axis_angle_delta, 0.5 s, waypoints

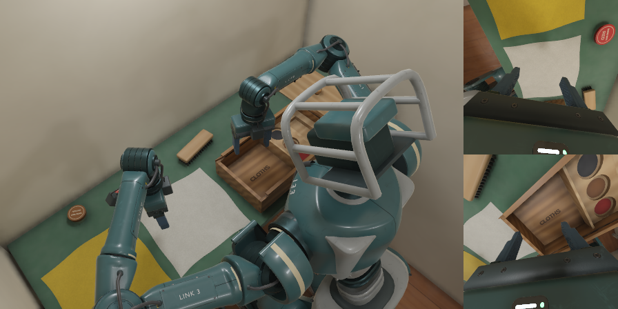R 342 -31 137, 0 2 -100, -43 -90 -2, 80. L 350 288 154, -1 -5 -100, 90 -43 1, 81. Base. Camera -132 481 1013, 45 -41 -80, -69 -72 -2

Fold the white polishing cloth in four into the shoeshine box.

right position: 0.1 8.5 -3.1; rotation: 0.06 0.02 -1.00 45.7; gripper: 7.6
left position: 1.1 1.3 -8.6; rotation: -0.04 0.06 1.00 19.7; gripper: 7.6
base: 0.0 0.0 0.0
